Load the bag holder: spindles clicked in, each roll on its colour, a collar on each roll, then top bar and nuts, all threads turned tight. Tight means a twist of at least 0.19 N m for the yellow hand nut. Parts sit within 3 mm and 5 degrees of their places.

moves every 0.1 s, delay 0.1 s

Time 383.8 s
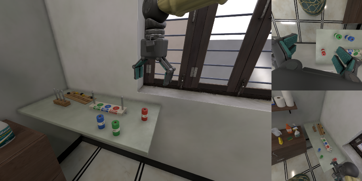C524 R516533348500600500419500558112e586472251 E535523

hold
B500500502
B500500507
B499500514
B499500521
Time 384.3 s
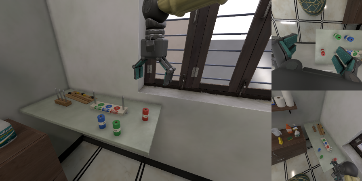C524 R516533348500600500419500558112e586472251 E535523

R498500500 B498500527
B498500534
B498500540
B498500547
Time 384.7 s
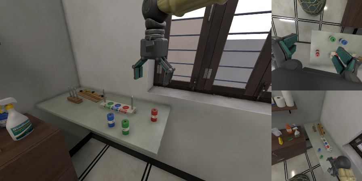C524 R515533348500600500419500558112e586472251 E535523

B497500552
B496500557
B496500562
R499500500 B497500567
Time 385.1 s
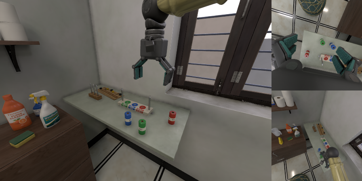C524 R515533348500600500419500558112e586472251 E535523

B496500571
B496500575
R498499499 B496500578
B495500580
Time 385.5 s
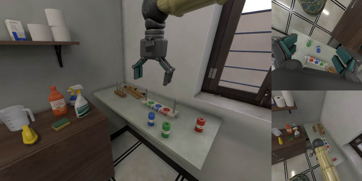C524 R515533349500600500419500558112e587472249 E535523

B495500582
B495500584
B495500584
B495500585
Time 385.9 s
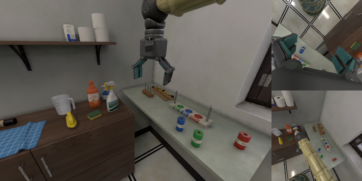C524 R515533349500600500419500558112e587472248 E535523

B496500585
B496500584
B495500582
B495500580
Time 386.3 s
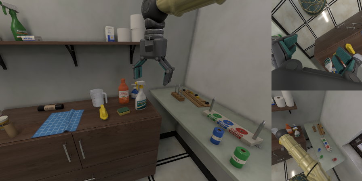C524 R515533349500600500419500558112e586472248 E535523

B495500578
B496500574
B496500571
B496500567
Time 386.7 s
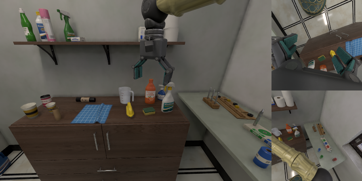C524 R515533349500600500419500558112e586472249 E535523

B496500562
B497500557
R501500500 B497500551
B497500546
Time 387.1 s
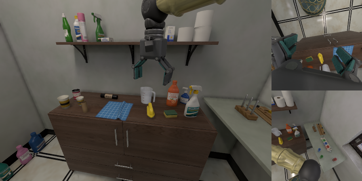C524 R515533349500600500419500558112e586472249 E535523

B497500540
R500500499 B498500533
B498500526
B499500520
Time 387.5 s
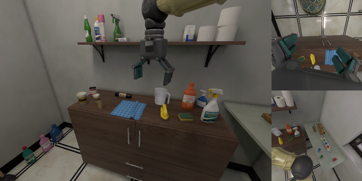C524 R515533348500600500419500558112e586472250 E535523

R501499499 B499500514
R501499500
hold
hold
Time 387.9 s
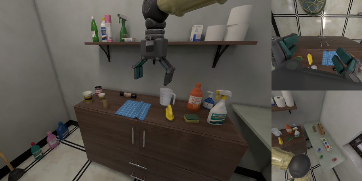C524 R516533348500600500419500558112e586472251 E535523

hold
hold
hold
hold
B505500502
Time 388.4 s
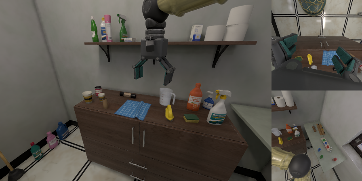C524 R516533348500600500419500558112e586472251 E535523

B516500507
B531500513
B543501517
B552501521
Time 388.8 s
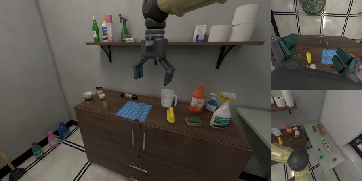C524 R516532348500600500419500558112e585472249 E535523

B558501523
B559501524
B556501523
R499500500 B550501521
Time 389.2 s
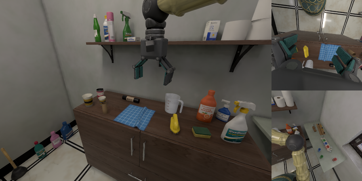C524 R516533348500600500419500558112e584472247 E535523

B539501517
B526500510
B512500503
B506500496
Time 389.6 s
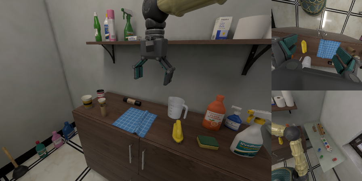C524 R516533349500600500419500558112e585472250 E535523

B508500487
B515500475
R504502502 B522499463
B528499453
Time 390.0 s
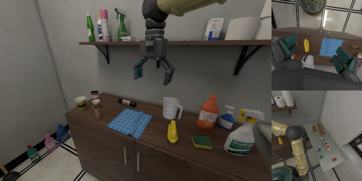C524 R516533348500600500419500558112e585472251 E535523

B533498445
B538498437
R501500501 B543497431
B546497426
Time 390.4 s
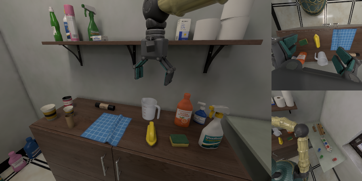C524 R516533348500600500419500558112e584472251 E535523

B548496424
B549496422
R500499499 B549496422
B548496424
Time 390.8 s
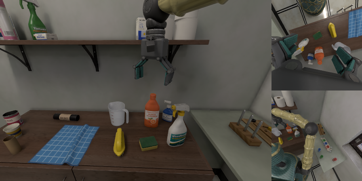C524 R516533348500600500419500558112e584472251 E535523

B547497427
B544497431
B540497435
B536498443
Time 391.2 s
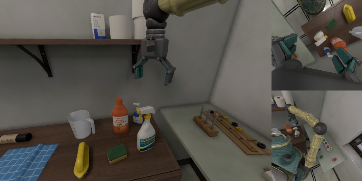C524 R516533348499600500419500558112e586472250 E535523

B530498453
B524498461
B519499471
R498499499 B512499482
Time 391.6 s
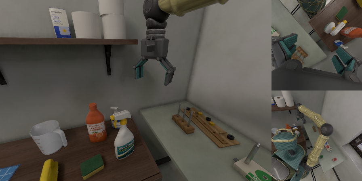C524 R516533348499600500419500558112e585472251 E535523

hold
R497500499
hold
hold
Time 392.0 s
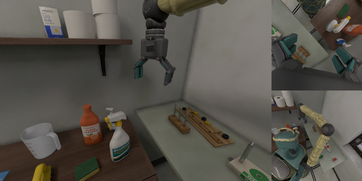C524 R516533348500600500419500558112e586472251 E535523

hold
hold
hold
B500500500
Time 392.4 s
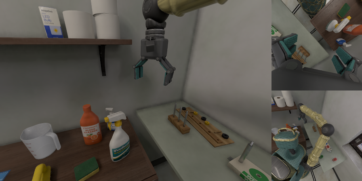C524 R516533348500600500419500558112e586472251 E535523

R500501500e501497501
R500501500e501494501
Re502490502
Re502488503
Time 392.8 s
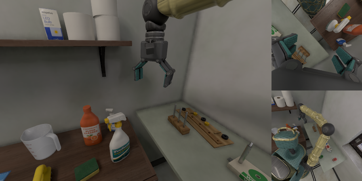C524 R516535348500600500419500559112e586473251 E535523

Re502485503
R500501500e502484503
Re503483504
Re503483504
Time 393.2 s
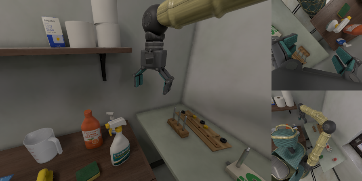C524 R516542348500600500419500558112e587474252 E535523

Re502483504
R500500500e502484504
Re502486504
Re501489503
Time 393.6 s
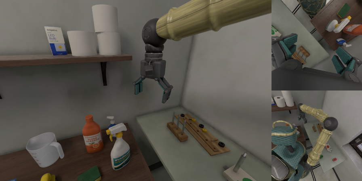C524 R516551348500600500419500559112e588475254 E535523

Re500491502
R500499500
hold
hold
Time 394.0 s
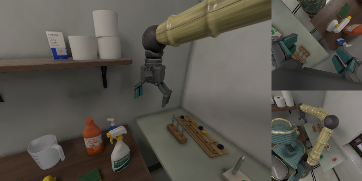C524 R516554348500600500419500558112e588475255 E535523

E492503
R499499500 E470513
E437526
E404540
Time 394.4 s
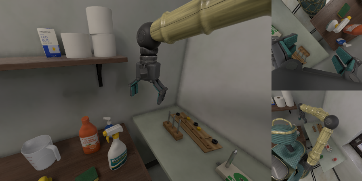C525 R508553349500600500415500553112e586474261 E531525

E381550
E372554
E379551
E401541
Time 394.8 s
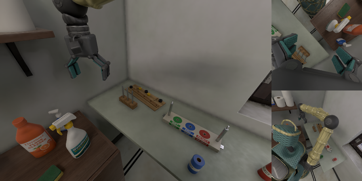C539 R441548337500600500400500500112e554469303 E499538

E436526
hold
hold
hold
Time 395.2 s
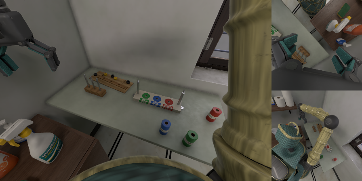C544 R419546322500600500402500478112e537467314 E487543

hold
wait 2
R509502505500501500500
R520504511
R533507518500502500500e530501509
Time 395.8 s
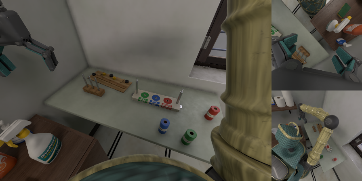C544 R419546323500600500402500478112e538467315 E487544

R541509523500503500500e537502511
R544510525500503500500e541504509
R544510525500503500500e541505507
R544510524500503499500e540506505
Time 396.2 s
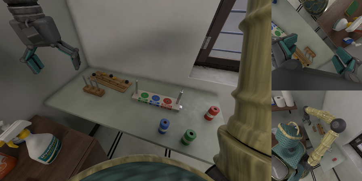C544 R436551332499600500402499482112e553468318 E487544

R545510525500503499500e540507504
R544510525500503499500e540509504
R544509525500503500500e539509503
R544510525500504499500e539510502
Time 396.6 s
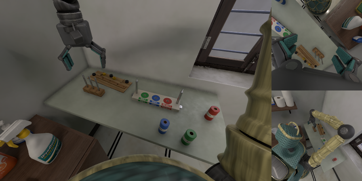C544 R455555342499600499401499486112e571471321 E487544

R544509525501504499500e538511501
R544510525501503499500e538512500
R544510525500503499500e537513500
R544510524500503499500e536514499
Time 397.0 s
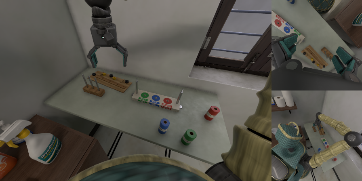C544 R475560353499600500400499491112e588477322 E487544

R544510525500503499500e536515498
R543510524501503500500e534515497
R540509523501503500500e531515497
R532507518500502499500e523512498
